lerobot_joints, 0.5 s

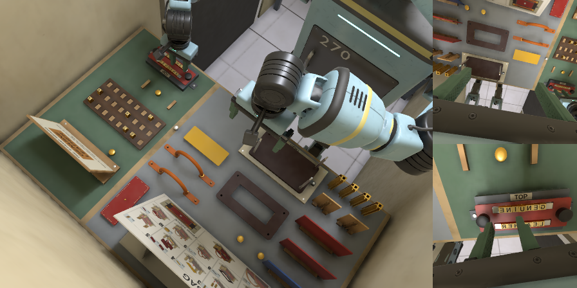R joints 75 89 -95 122 72 -65 29, 284 -441 65, 1 0 -100, 14 -99 0, 38. L joints 117 -2 -81 65 -78 104 -110, 459 -60 398, 0 0 -100, 0 -100 0, 110. Torso joints 505. Base. Camera 796 26 1115, -33 -17 -93, -63 77 9
{"right_j1.pos": 75.3, "right_j2.pos": 89.2, "right_j3.pos": -94.8, "right_j4.pos": 122.2, "right_j5.pos": 72.4, "right_j6.pos": -64.6, "right_j7.pos": 28.9, "right_grip.pos": 34, "left_j1.pos": 117.1, "left_j2.pos": -2.2, "left_j3.pos": -81.4, "left_j4.pos": 65.4, "left_j5.pos": -77.8, "left_j6.pos": 103.8, "left_j7.pos": -109.6, "left_grip.pos": 100, "t1.pos": 505.4, "forward.pos": 0.0, "left.pos": 0.0, "turn_left.pos": 0.0}

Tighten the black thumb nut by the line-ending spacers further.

{"right_j1.pos": 74.0, "right_j2.pos": 93.7, "right_j3.pos": -93.1, "right_j4.pos": 111.7, "right_j5.pos": 80.0, "right_j6.pos": -61.3, "right_j7.pos": -7.9, "right_grip.pos": 34, "left_j1.pos": 117.2, "left_j2.pos": -2.2, "left_j3.pos": -81.4, "left_j4.pos": 65.4, "left_j5.pos": -77.8, "left_j6.pos": 103.8, "left_j7.pos": -109.6, "left_grip.pos": 100, "t1.pos": 505.4, "forward.pos": -0.1, "left.pos": 0.0, "turn_left.pos": 0.0}
